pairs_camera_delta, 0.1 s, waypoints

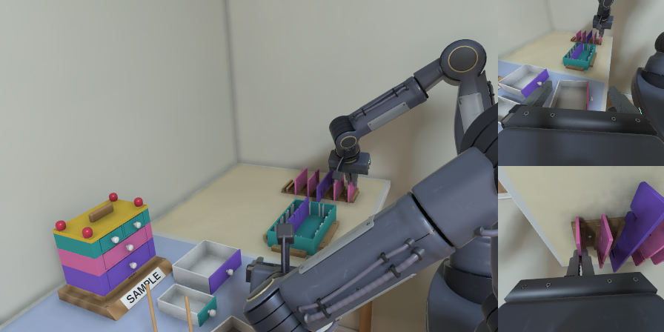R 319 48 1188, 30 61 73, -89 -10 45, 4. L 78 182 686, 19 1 98, 98 9 -19, 110. Base. Camera 530, -6 -94 -34

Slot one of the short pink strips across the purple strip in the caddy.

R: position x=-2 y=-14 z=-5 rotation rx=-0.2 ry=-0.1 rz=+0.2 grip=-4 | L: position x=+1 y=-1 z=-1 | base forward=+0 left=+0 turn_left=+0.0
